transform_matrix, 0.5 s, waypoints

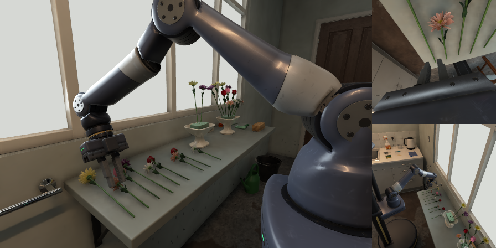R 547 49 73, -44 12 -89, -29 -96 1, 20. Base. Camera 205 390 324, 36 -91 -21, -93 -37 0
matrix: 0.851 -0.285 -0.441 0.547 -0.256 -0.958 0.125 0.049 -0.458 0.007 -0.889 0.073; gripper: 0.020
base: 0.000 0.000 0.000

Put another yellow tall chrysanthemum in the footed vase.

matrix: 0.851 -0.285 -0.441 0.540 -0.256 -0.958 0.125 0.055 -0.458 0.007 -0.889 0.029
